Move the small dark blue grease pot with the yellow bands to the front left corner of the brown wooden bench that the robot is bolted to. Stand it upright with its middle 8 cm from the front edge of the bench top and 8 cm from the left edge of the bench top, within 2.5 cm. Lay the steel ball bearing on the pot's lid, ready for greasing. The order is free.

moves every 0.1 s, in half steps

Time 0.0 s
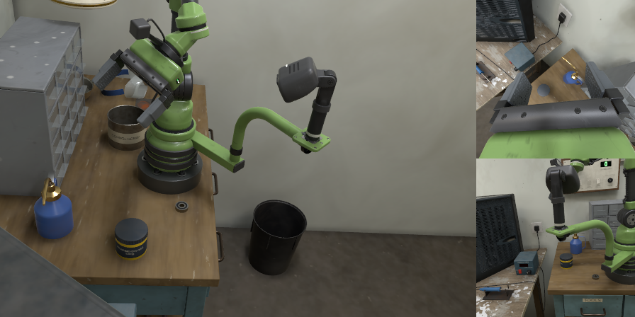C535 R464598418443562446418467547094

hold
R496520500505498496500
R488554500515496491500
R484590500524492480500
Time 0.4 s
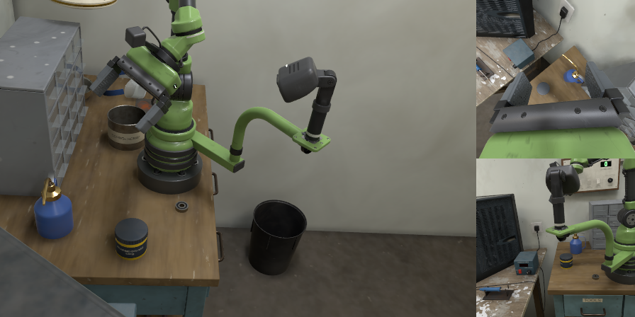C535 R463604418446566448417467544094

R486616501528490473500
R494626501525490464500
R505630503520490460500
R515628502513492456500
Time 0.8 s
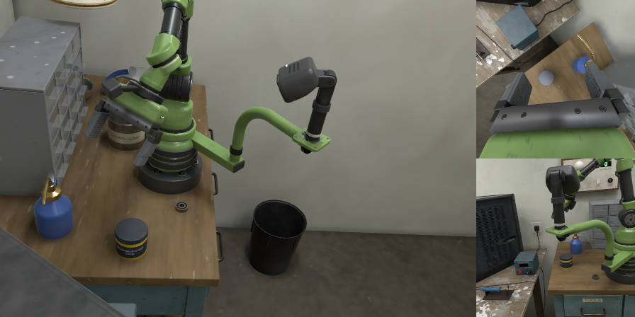C535 R462625418465583456408480535094

R522626502507496455500
R525622501499502452500
R528622501493508454500
R526606500490512463500
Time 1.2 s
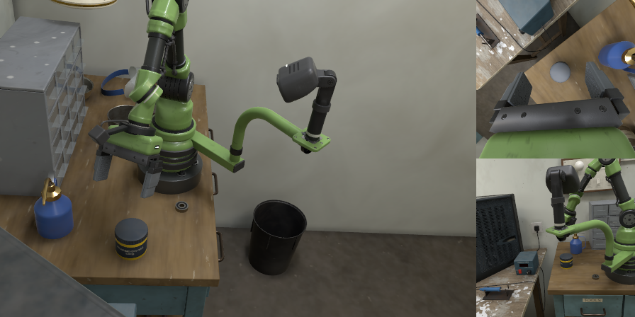C535 R467647418489589456407506536094

R518582502490512478500
R510558504490512489500
R504548505491512495500
R504546505493512496500
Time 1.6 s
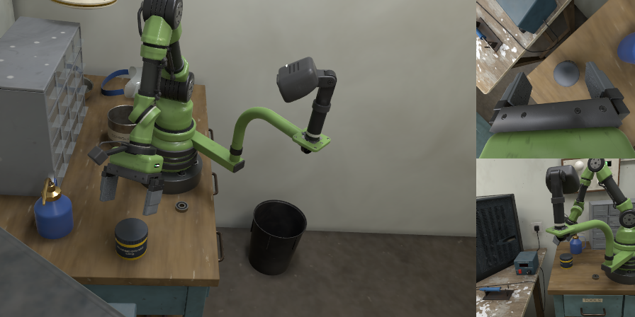C535 R468658419492587452411515542094

R505548503493512496500
R505556508493512500500
R502564513492512505500
R501550514496510507500
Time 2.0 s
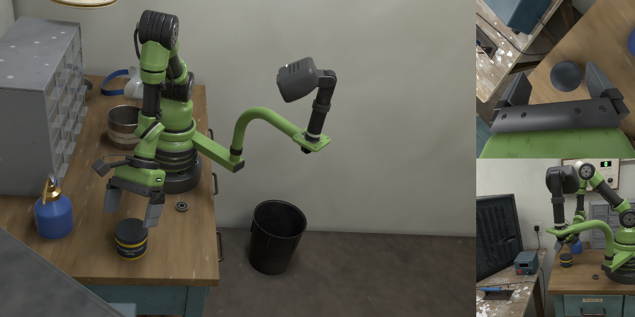C535 R469668420488585449414517548094

R499528509
hold
hold
hold
R495524504501498510500
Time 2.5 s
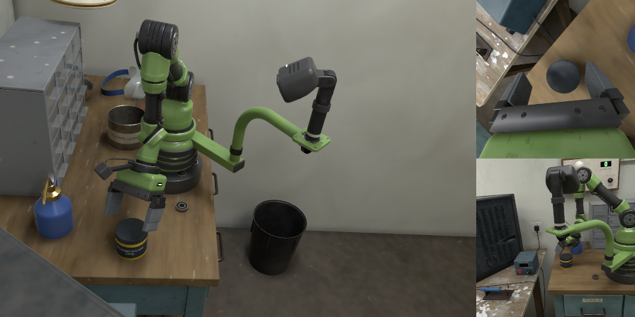C535 R469670421486585449414516549094

R492550509500496519500
R496574514499494528500
R502576513498494529500
R505566510499496521500
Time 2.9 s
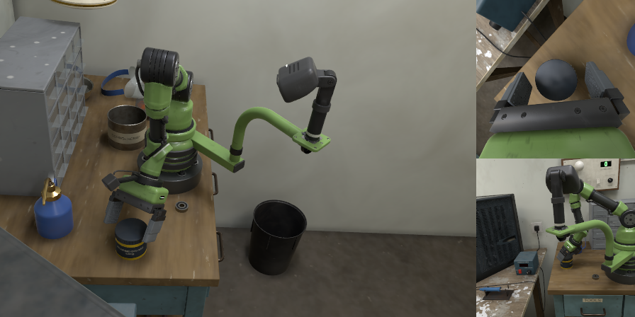C535 R468681422476582448412504547094

R506552509
R506534506501500503500
R502522504
R502510501
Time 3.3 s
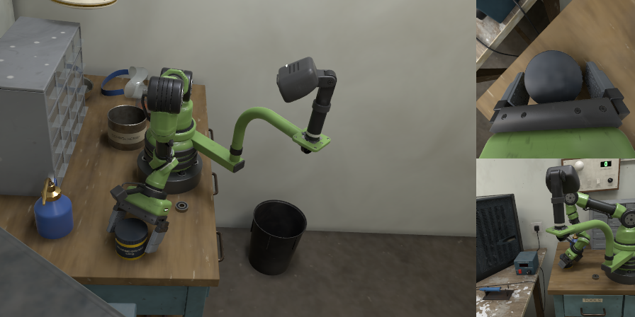C535 R469688424473581448411500546094

hold
hold
R500500500500500500460
R500500500500500500460
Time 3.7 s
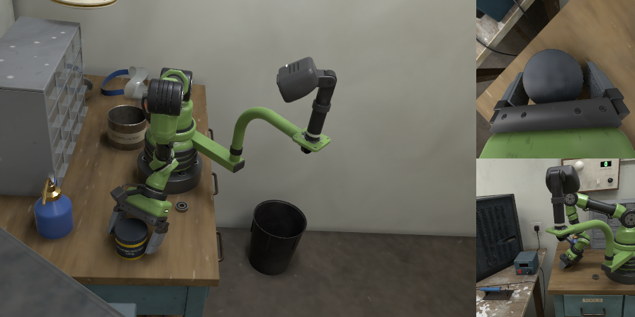C535 R469689424473581448411500546093

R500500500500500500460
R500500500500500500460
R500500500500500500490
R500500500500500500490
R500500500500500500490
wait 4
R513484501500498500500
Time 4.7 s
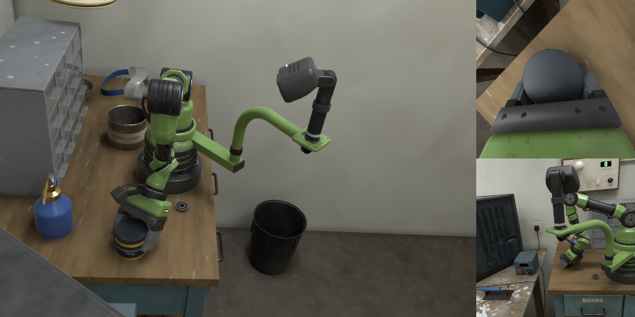C535 R469689424473581448411500546070

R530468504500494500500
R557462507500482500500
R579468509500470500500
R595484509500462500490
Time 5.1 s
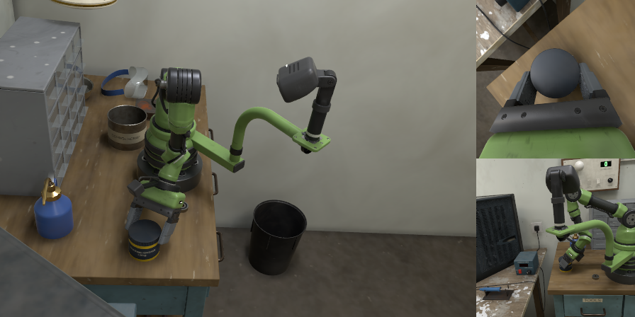C535 R479683425479581445407500536073

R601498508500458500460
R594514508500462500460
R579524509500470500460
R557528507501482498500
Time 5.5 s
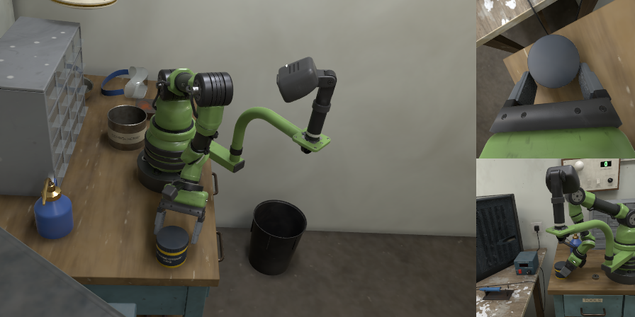C535 R495685426490581442401499516074

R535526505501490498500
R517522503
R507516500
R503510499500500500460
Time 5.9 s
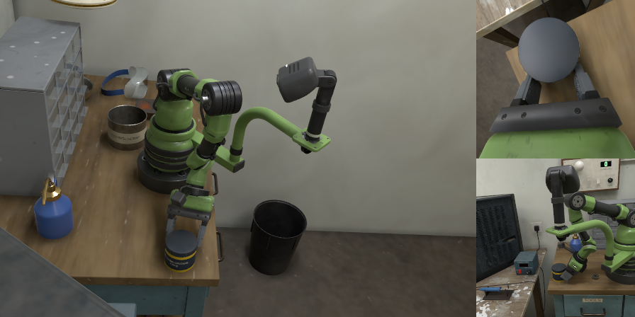C535 R498688427492581442401500513045

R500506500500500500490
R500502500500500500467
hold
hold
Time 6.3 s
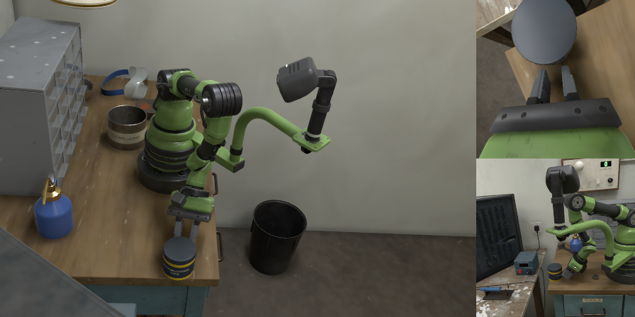C535 R498689427492581442401500513012

hold
hold
R500500500500500500540
R500500500500500500540
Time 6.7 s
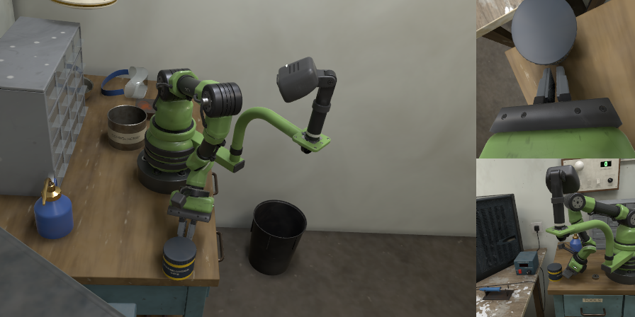C535 R498689427492581442401500513019

R500500500500500500540
R500500500500500500540
R500500500500500500540
R500500500500500500525
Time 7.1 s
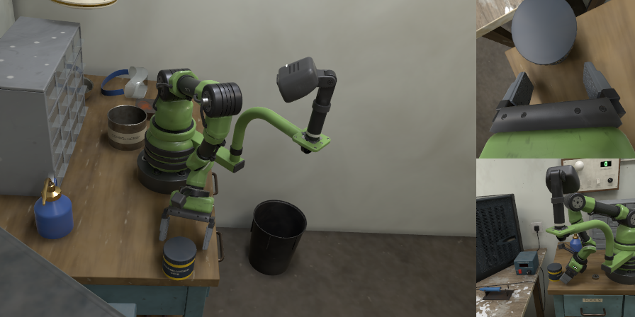C535 R498689427492581442401500513094

hold
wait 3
R499486476
R496476453
R495478436
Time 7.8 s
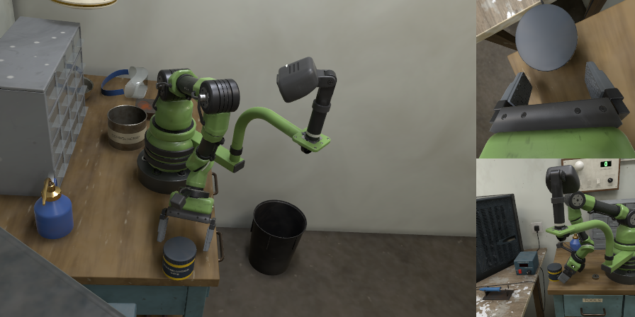C535 R498687423492581442401500513094

R493494439
R495510455
R496518472
R498516485
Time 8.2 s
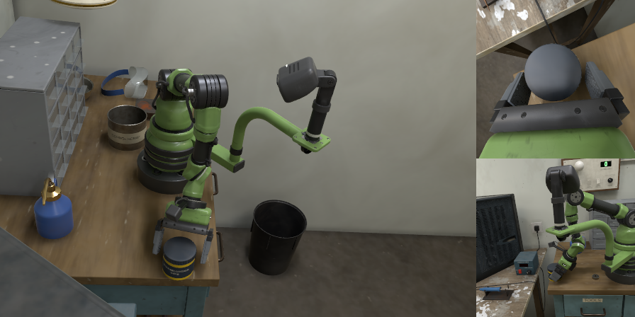C535 R497687415492581442401500513094

R497510489
hold
hold
hold
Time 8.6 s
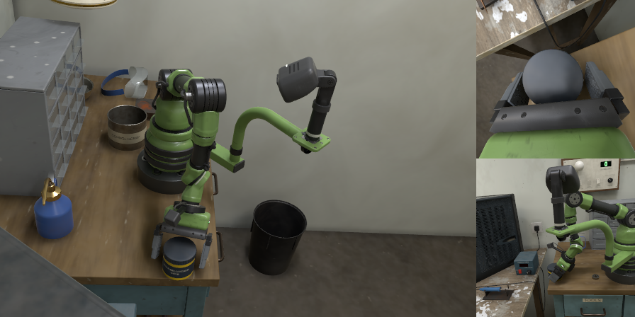C535 R497689413492581442401500513094

R500500500500500500460
R500500500500500500460
R500500500500500500460
R500500500500500500460
R500500500500500500490
R500500500500500500490
R500500500500500500490
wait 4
